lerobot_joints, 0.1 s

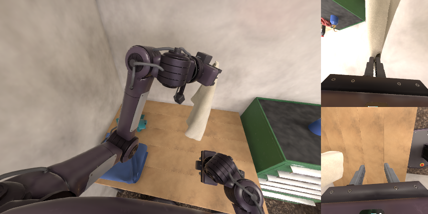R joints -29 12 -12 139 -30 -91 -43, 323 -147 1014, 30 0 -95, -95 0 -30, 50. L joints 44 -9 -20 112 -83 -68 82, 528 -107 1370, 70 -61 -38, 65 76 0, 5. Torso joints 897. Base. Head 9 49. Camera 132 11 1605, 65 10 -75, 15 -99 0
{"right_j1.pos": -29.1, "right_j2.pos": 12.1, "right_j3.pos": -11.9, "right_j4.pos": 138.7, "right_j5.pos": -29.6, "right_j6.pos": -91.1, "right_j7.pos": -43.5, "right_grip.pos": 45, "left_j1.pos": 44.4, "left_j2.pos": -9.4, "left_j3.pos": -19.9, "left_j4.pos": 111.8, "left_j5.pos": -83.0, "left_j6.pos": -68.4, "left_j7.pos": 82.0, "left_grip.pos": 4, "t1.pos": 896.9, "forward.pos": 0.0, "left.pos": 0.0, "turn_left.pos": 0.0, "pan.pos": 8.7, "tilt.pos": 48.7}

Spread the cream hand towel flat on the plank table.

{"right_j1.pos": -29.1, "right_j2.pos": 12.1, "right_j3.pos": -11.9, "right_j4.pos": 138.7, "right_j5.pos": -29.6, "right_j6.pos": -91.1, "right_j7.pos": -43.5, "right_grip.pos": 45, "left_j1.pos": 44.4, "left_j2.pos": -9.4, "left_j3.pos": -19.8, "left_j4.pos": 111.8, "left_j5.pos": -83.1, "left_j6.pos": -68.2, "left_j7.pos": 81.9, "left_grip.pos": 0, "t1.pos": 896.8, "forward.pos": 0.0, "left.pos": 0.0, "turn_left.pos": 0.0, "pan.pos": 8.7, "tilt.pos": 48.7}
